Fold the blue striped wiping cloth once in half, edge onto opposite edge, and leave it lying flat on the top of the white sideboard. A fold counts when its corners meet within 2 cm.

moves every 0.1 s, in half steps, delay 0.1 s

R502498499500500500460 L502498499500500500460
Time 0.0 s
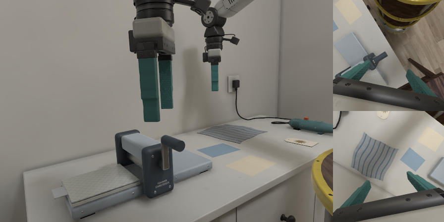C510 R548521479500600500480500402110e606424419 L497519352500600500480500402110e561416302

R507500502500496500460 L510500513502496499460
R516502508500492500460 L520502535504492495460
R527504515500488500500 L530504562503486490460
R534506522500482500460 L540508585503482488460
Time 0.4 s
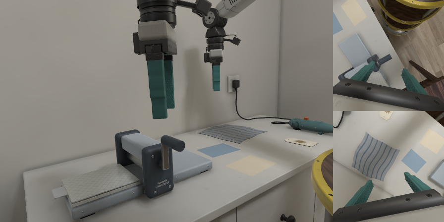C510 R551522482500600500486500401074e608425420 L500520360504600501486502401064e560418306

R538510526500478500464 L547510600506478485474
R542512528501478502500 L551510605508476484500
R544512527501478502500 L550510608507476482500
R542514525500478500500 L552510609507476482500
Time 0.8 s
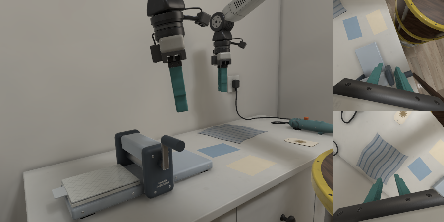C510 R559525487500600500500500400038e610426422 L510522380514599506502506400038e558422314

R539516528500478500500 L552514609506476485500
R541518527500476500500 L552514609506476485500
R541518527502476499500 L552514609508476484500
R540520525502478499500 L549516609508476484500
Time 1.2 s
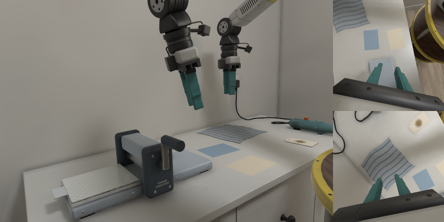C510 R569529495500600500521500402038e615429426 L522525408526596515524508403038e555432331

R540522525500478500500 L549520609508476484500
R537524525500478500500 L550520611508476484500
R536528523500476500500 L550522608508476484500
R534530522500476500500 L547524607508476484500
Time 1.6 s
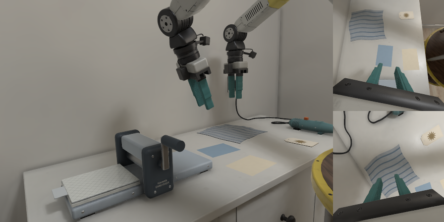C510 R577535501500600499537499407038e619433431 L533530433534591524542508410038e554443344

R533532520501478502500 L547528607508476484500
R533534520501478502500 L546532606508476484500
R529536518500478500500 L545536604508474484500
R526540518502478499500 L545542604508474484500
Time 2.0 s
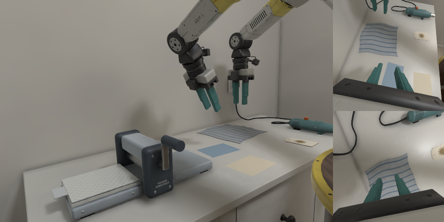C510 R583543506500600499553500415038e622438435 L543538457540585535559505419038e555458357

R523542513502478499500 L542548597508476484500
R520540510500478500500 L538552589507478487500
R516536508500482500500 L529550571507480490500
R512528506500486500500e512526519 L522546551505484491500
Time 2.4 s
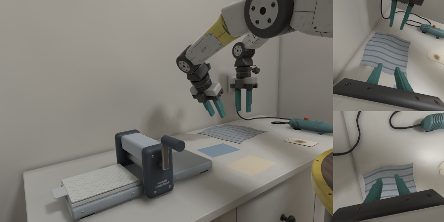C510 R588553509500600500566499425038e624443440 L552549477542579544572501430038e558476367

R506516501501490502500 L512530529505490494500
hold
R500498497 L502498499
hold
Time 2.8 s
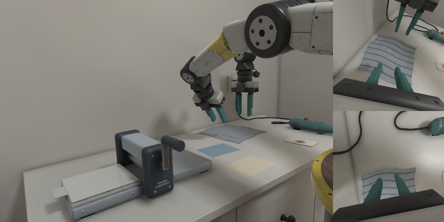C510 R588555509500600500569500428038e626445441 L553553481543577548575500434038e559481369

L500498497
hold
hold
R502496496
hold
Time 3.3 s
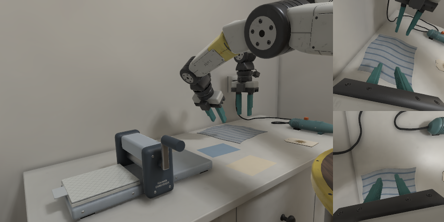C510 R588555509500600500569500428038e626445441 L553553481543577548575500434038e559481369

R502496496
hold
hold
R503524500500504500500 L504524495
R504550502500506500500 L504550495500502500500
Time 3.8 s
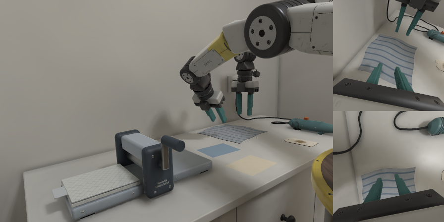C510 R588557509500600500568500427038e626445441 L553555481543577548575500433038e559482369

R502560503500506500500 L502560496
R504554502502506499500 L502554496502502499500
R503542500 L504542495
R503528498500500500500 L501528494
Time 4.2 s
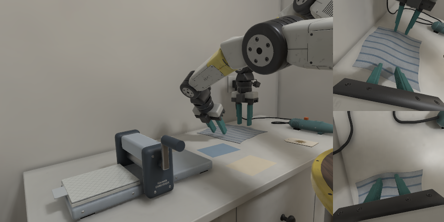C510 R589568510500600500565500424038e625451445 L553566481544576547574500432038e558489370

R502512499 L502512496
hold
R500502497
hold
R500502497500500500492 L504502495498500501492
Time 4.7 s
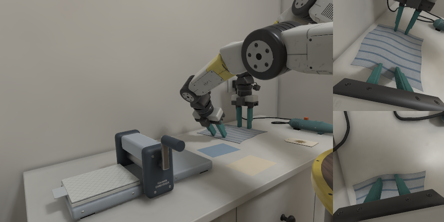C510 R589571510500600500566500424038e624453446 L553569481544576548574500432038e558492370

hold
hold
L502500496500500500492
R502502496500500500492
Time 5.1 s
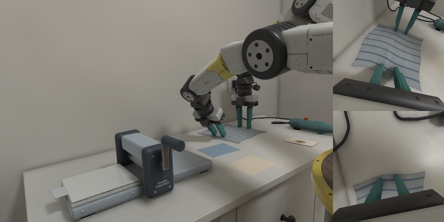C510 R589571510500600500566500424030e624453446 L553569481544576547574500432023e558492370

R502502496500500500492 L502502496500500500492
R502502496500500500492
R503502498500500500492 L504502495498500501494
hold
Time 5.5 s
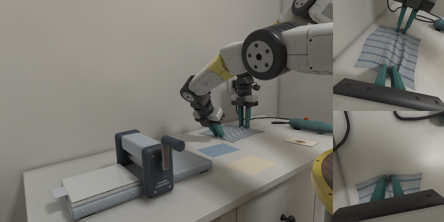C510 R588571510500600500566500424014e624453446 L553569481544576548574500432008e558492370

R503502498500500500494 L501502494500500500497
hold
R503502498500500500497
hold
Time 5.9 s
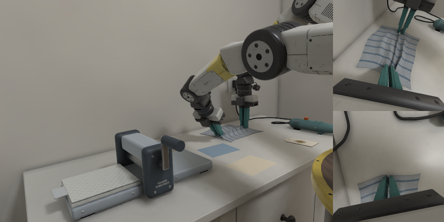C510 R588571510500600500566500425002e624453446 L553569481544576548574500432005e558492370

R503502498500500500497 L501502494498500501497
hold
hold
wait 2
R502482499502500503500 L499484496504500505500
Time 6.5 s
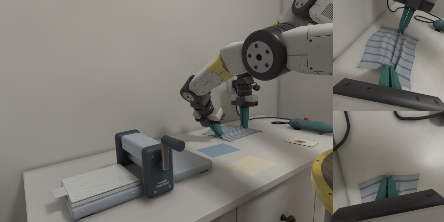C510 R588571510500600500566500425002e624453446 L553569481544576548574500432003e558492371

R501460502506500505500 L498462497507500510500
R498436507510500507500 L494434502513500513500
R493420510512500509500 L490418507517500515500
R488414517513500510500 L485414514517500515500
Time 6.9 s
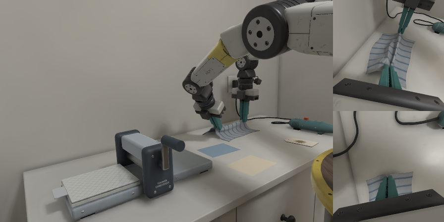C510 R587559512495600506565508425002e627445441 L552557482538575555573512433003e557477367

R484414522513500510500 L483416518517500515500
R486426518509500508500 L485426517511500511500
R491440512 L487440510506500505500
R503462500 L500462497504500502500
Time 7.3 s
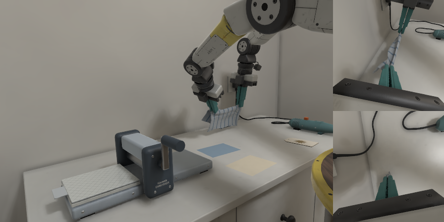C510 R584545515489599512565516426002e628439436 L549542486532573561572523434003e558470365

R513482487503500500500 L511484484501500502500
R525508473 L522510470
R532530463500500500500 L531530461
R539546455496500498500 L537546453495500496500
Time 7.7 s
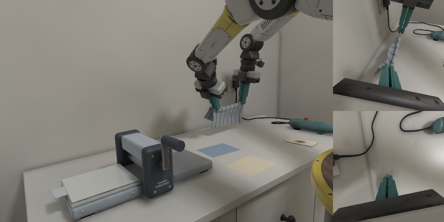C510 R588544511489599513565517426002e631435432 L553542481532572562572524435003e558462361

R543554451494500495500e515506503 L539554449488500491500
R543558451491500492500e512512509 L541560448487500490500
R542560450491500492500 L541562448487500490500
R541556451491500492500 L539558449487500490500
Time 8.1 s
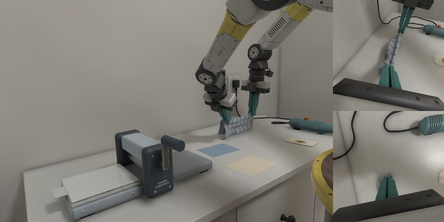C510 R596556502493599508565510425002e633436432 L560554472536574556573515433003e556460359

R537550456492500493500 L536552455487500490500
R530540467495500494500 L529542462490500493500
R523530474495500494500 L521530471492500493500
R517518482 L513520480495500496500
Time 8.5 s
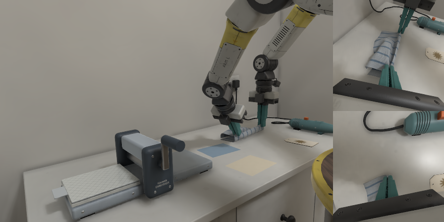C510 R603567493498600502566502425002e634438434 L568565463542576550574504433003e554462359

R509510488 L509512488496502498500
R506504495499500498500 L505504494
L501502494
hold
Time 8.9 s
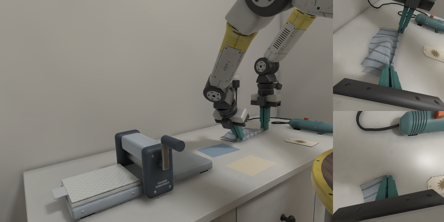C510 R604569492499600501566501425002e634438435 L569567462543576548573502432003e554463359

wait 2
R502498499500500500540 L499498498500500500540
R502498499500502500540 L499498498500500500540
R502498499502502499540 L500498497500498500540
R502498499502500499540 L500498497498498501540
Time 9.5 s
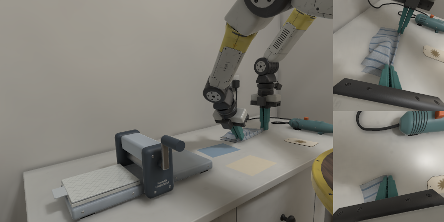C510 R604569492499600500565501424004e634439435 L569567462543576548573501432003e554463359

L502498499500500500540
L502498499501502502520
hold
L503496498500500500500
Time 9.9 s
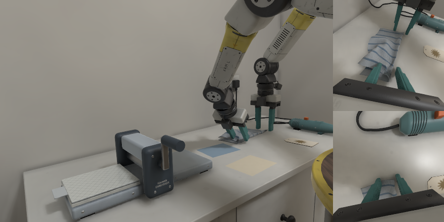C510 R604569492500600501565501424044e633439435 L568567462543576548573502432043e554463359

hold
hold
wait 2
R502494496 L502496499
R502478496 L502478496499500498500
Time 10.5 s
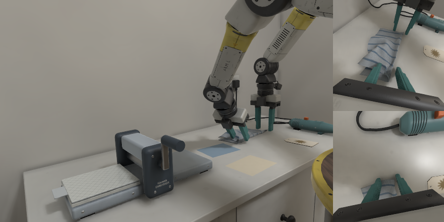C510 R604569492500600501565501424044e633438435 L569567462543576548573502432044e554462359

R504456495497500500500 L504456495
R506428495 L505428494499500498500
R505408496 L505408494
R504404495 L504402495
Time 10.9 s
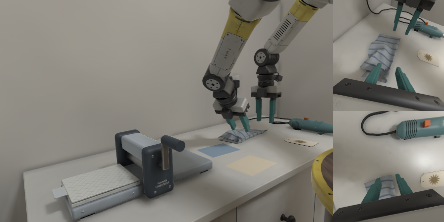C510 R605557491500600500565500424044e634434431 L569555461544576548574500432044e556457357

R502410496 L503410498
R502430499 L502430499
R500452500500500500500 L502452499
R502476499 L502476499
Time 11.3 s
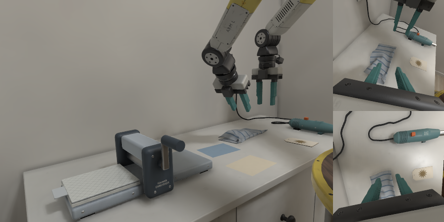C510 R605540491500600500565500424044e633426422 L569538461544576547574500432044e561447353

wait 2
R500498497
L500498497
hold
L502496496
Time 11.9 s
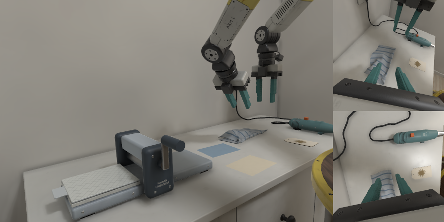C510 R605538491500600500565500424044e633425420 L569536461544576547573500432044e562445352

hold
L502496496
L502498496
hold
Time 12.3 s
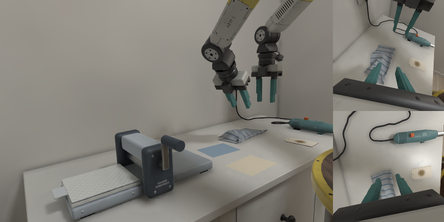C510 R605538491500600500565500424044e633425420 L569536461544576547573500432044e562445352

hold
L483506491
L463514485
L443528478
L432538477
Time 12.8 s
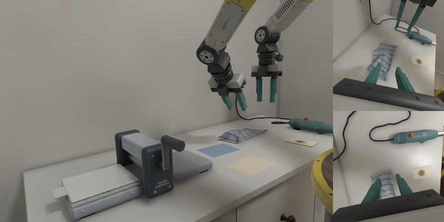C510 R605538491500600500565500424044e633425420 L564538459544576547573500432044e559446351

L428550475
L430556475
L440556478
L454552483
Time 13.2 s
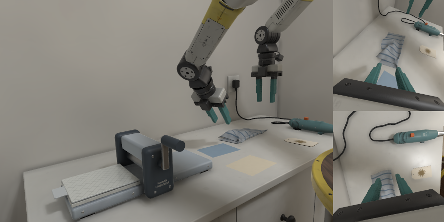C510 R605538491500600500565500424044e633425420 L546551454544576547573500432044e548457350

R503498498 L470540488
L483528491
L494514495
hold
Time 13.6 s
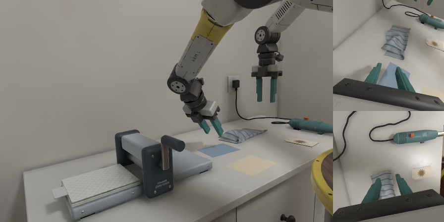C510 R605538491500600500565500424044e633425420 L542558452544576547573500432044e545461351

hold
hold
L500498497
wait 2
Le489508496
Le481512489
